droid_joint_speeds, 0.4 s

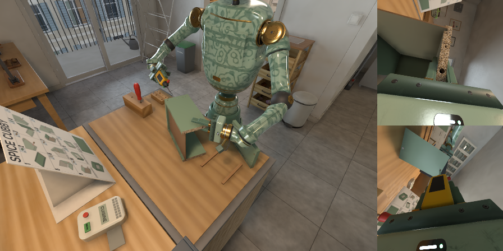R joints 19 51 -32 108 149 -41 -33, 455 -140 201, 36 93 -2, -63 26 73, 42. L joints 35 37 -21 70 152 -74 -159, 579 229 200, 40 -92 1, -1 1 100, 16. Torso joints 349. Base. Camera 982 613 704, -51 -53 -68, -72 70 -1

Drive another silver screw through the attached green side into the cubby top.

[-0.04, -0.03, 0.04, 0.00, 0.01, -0.01, 0.01, 0.71, 0.00, 0.00, 0.00, 0.00, 0.00, 0.00, 0.00, 1.00, -0.001, 0.000, 0.000, 0.000]
